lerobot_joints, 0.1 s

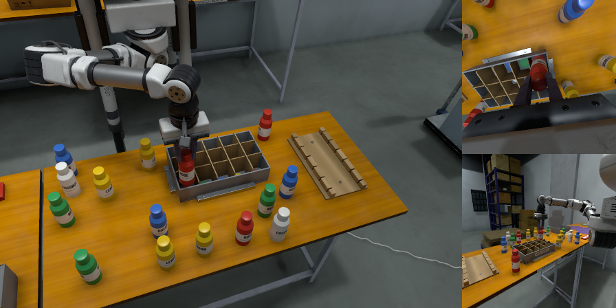R joints 59 112 -75 110 -65 96 56, 668 10 164, 0 0 -100, -1 -100 0, 28. Torso joints 595. Base. Camera 1255 -124 824, -62 28 -73, 34 94 6
{"j1.pos": 58.8, "j2.pos": 111.5, "j3.pos": -74.8, "j4.pos": 110.3, "j5.pos": -64.6, "j6.pos": 95.9, "j7.pos": 56.1, "grip.pos": 25, "t1.pos": 595.3, "forward.pos": 0.0, "left.pos": 0.0, "turn_left.pos": 0.0}

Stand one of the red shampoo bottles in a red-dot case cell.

{"j1.pos": 59.0, "j2.pos": 109.5, "j3.pos": -77.8, "j4.pos": 112.9, "j5.pos": -67.4, "j6.pos": 93.1, "j7.pos": 56.9, "grip.pos": 20, "t1.pos": 595.4, "forward.pos": 0.0, "left.pos": 0.0, "turn_left.pos": 0.0}
